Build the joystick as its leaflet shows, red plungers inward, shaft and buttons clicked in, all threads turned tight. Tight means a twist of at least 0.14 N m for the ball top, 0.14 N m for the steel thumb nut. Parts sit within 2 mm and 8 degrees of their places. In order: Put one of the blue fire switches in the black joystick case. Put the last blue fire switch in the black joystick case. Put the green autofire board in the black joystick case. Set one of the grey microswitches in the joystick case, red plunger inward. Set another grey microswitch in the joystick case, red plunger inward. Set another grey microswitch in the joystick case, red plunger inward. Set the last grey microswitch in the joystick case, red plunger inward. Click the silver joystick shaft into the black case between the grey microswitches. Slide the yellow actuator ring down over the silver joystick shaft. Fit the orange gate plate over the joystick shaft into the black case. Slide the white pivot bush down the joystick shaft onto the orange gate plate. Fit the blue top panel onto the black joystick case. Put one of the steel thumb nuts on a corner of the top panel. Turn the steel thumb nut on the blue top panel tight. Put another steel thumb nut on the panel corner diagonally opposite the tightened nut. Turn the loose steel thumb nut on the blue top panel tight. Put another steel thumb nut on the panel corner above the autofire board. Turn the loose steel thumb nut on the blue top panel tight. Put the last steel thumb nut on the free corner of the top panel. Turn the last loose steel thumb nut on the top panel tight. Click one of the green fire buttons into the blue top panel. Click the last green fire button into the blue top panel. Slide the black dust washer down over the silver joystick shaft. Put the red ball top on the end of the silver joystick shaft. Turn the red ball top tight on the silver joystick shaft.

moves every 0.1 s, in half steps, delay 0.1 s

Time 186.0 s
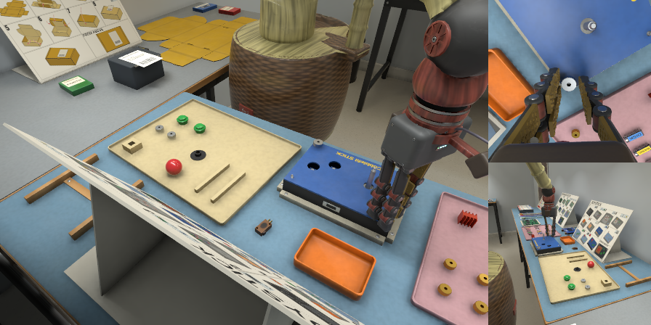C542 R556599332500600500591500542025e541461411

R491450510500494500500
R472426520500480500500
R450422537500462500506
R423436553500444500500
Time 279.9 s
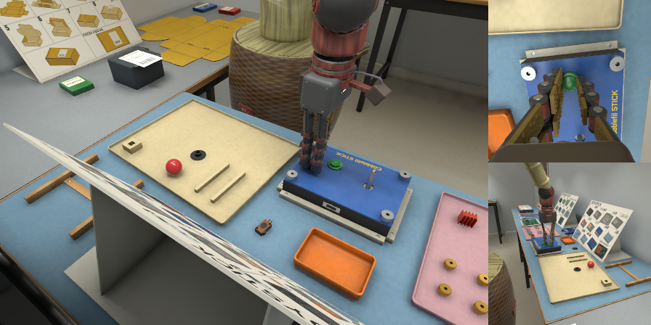C542 R531598364500600500562500579018e529448430

R500530502
hold
hold
R500520502
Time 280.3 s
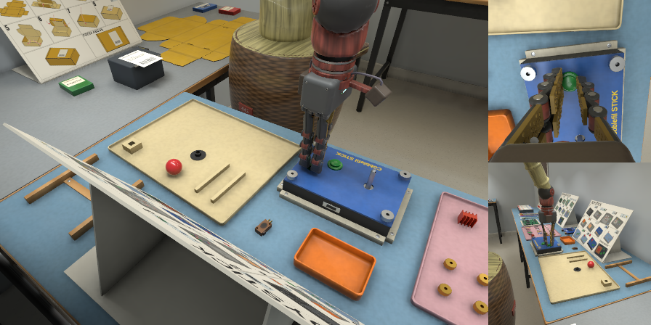C542 R531599364499600501562500579018e529448429

R499512504
R499502504
R499494504
R499492504
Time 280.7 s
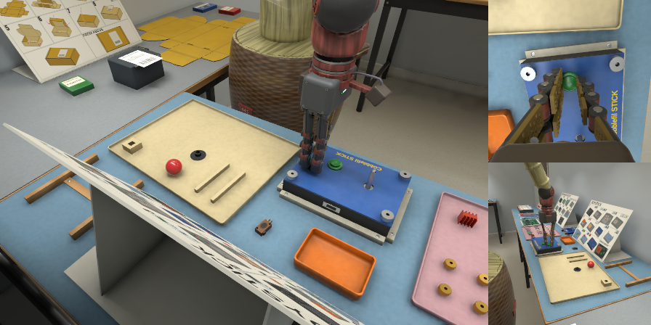C542 R531598364499600501562500579018e529448430

hold
hold
R500492502500500500510
R500492502500500500507
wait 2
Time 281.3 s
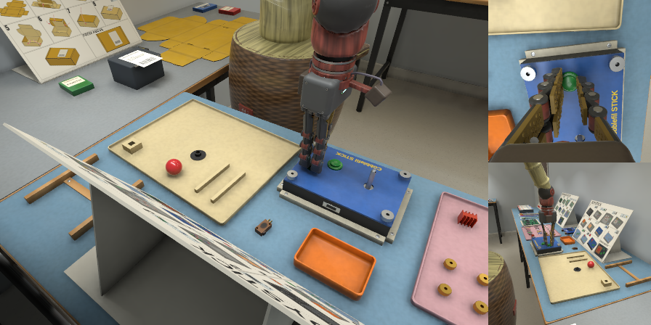C542 R531598364500600501562500579018e529448431

hold
hold
hold
hold
